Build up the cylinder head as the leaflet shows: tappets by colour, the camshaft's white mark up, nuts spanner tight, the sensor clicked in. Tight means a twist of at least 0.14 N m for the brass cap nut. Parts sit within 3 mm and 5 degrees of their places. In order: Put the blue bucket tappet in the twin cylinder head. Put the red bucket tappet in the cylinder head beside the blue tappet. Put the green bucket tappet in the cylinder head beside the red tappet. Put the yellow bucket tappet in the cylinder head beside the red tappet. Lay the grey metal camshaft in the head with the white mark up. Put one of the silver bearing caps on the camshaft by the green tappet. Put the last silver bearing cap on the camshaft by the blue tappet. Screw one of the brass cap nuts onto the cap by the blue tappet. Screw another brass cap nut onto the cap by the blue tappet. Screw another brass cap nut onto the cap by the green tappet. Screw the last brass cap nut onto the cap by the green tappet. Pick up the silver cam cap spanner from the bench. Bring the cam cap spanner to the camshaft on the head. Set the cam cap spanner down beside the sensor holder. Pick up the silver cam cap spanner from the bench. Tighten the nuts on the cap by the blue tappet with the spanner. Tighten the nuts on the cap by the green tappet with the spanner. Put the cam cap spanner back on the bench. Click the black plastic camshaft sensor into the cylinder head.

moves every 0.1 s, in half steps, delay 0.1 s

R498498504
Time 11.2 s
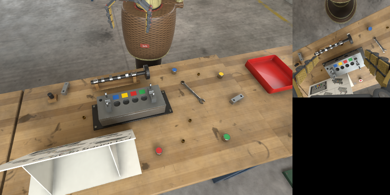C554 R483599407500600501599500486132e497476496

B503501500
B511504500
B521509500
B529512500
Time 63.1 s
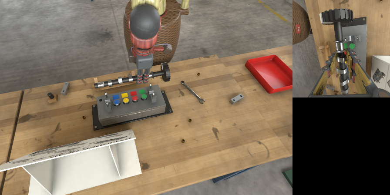C554 R495628367493597525518526405029e503495435

R511548479508500501500
R501544498
R498528504
R499510502
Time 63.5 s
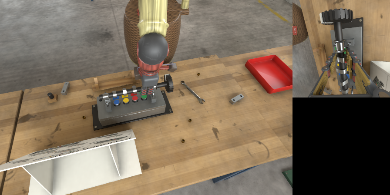C554 R498639362492595531518531407029e505505424

R499502502
hold
hold
hold
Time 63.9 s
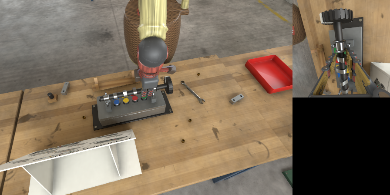C554 R498642363492595530518531407029e505507422

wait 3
R497488501
hold
R497488503
hold
hold
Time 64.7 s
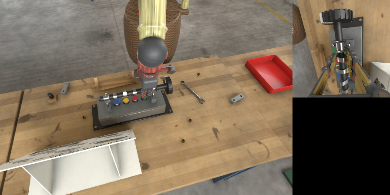C554 R497642363492595530518531407029e505506422

hold
R500494500
R499500502
R499502502
R497498503
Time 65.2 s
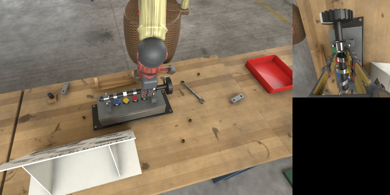C554 R498643363492595530518531407029e505507422

R497496501
R498496504
R499500502
R499500502
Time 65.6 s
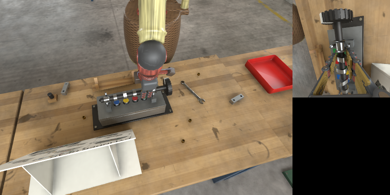C554 R497645363492595530518531407029e505508421

R497498501
R497496501
hold
hold
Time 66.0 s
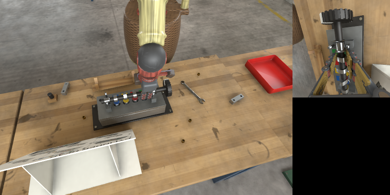C554 R497647363492595530518531407029e504509420

hold
R499492502
R499494502
R499498502
R498496499
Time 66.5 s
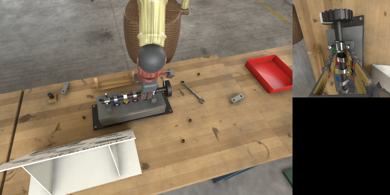C554 R497648363492595530518531407029e504510420

R499496502
R499494502
hold
hold
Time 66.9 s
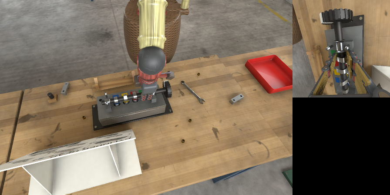C554 R497649363492595530518531407029e504510419

hold
R497496501498500499510
R497496501498500499508
hold
hold
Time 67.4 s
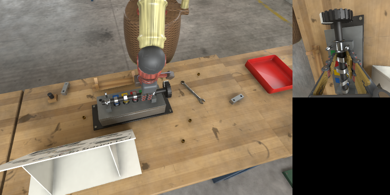C554 R497649363492595529518530406029e504510419

hold
R498498504
hold
hold
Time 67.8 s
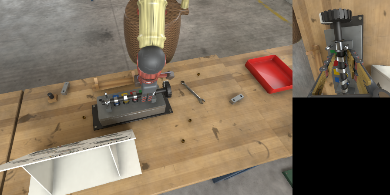C554 R497649363492595529518530406037e504510419

hold
hold
R501482498
R501464492500500500494
R502438484
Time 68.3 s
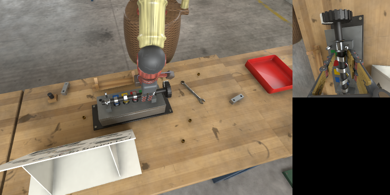C554 R497648362493595529518530406037e504510419

R505426483501496498500
R510420482497480492500
R513426490491462485500
R524436506486442481500
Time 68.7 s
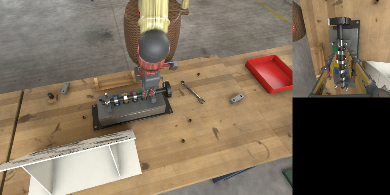C554 R499634358493596527527528408031e505505423

R533446520482430480500
R539462531480424481500
R539472536478424484500
R538482538479424489500
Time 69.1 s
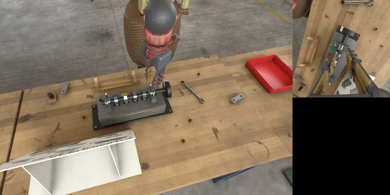C554 R506625362497599512570511429031e507494437

R539486536478422491500
R540494539479422493500
R539498540477424497500
R540508539478428500500
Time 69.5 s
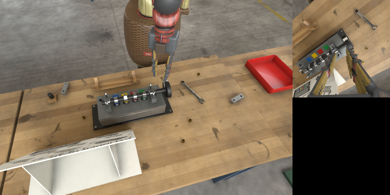C554 R514623370501600495597498475031e509486451

R536518532478434502500
R524524521484448502500
R513524510488464502500
R504516502493478501500
